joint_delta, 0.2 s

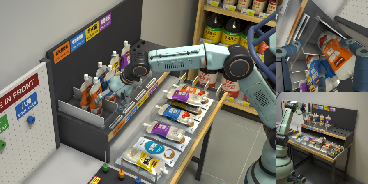R joints -25 21 69 -20 51 28, 630 225 271, 51 3 -86, 86 6 51, 97, tips 0 -56 147, 49 28 147, -49 28 146. Torso joints 118. Base. Camera 8 1260 1214, 34 -72 -60, -89 -46 4

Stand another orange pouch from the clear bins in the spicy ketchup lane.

R497494502503512499501t500500500i501500500m500500500
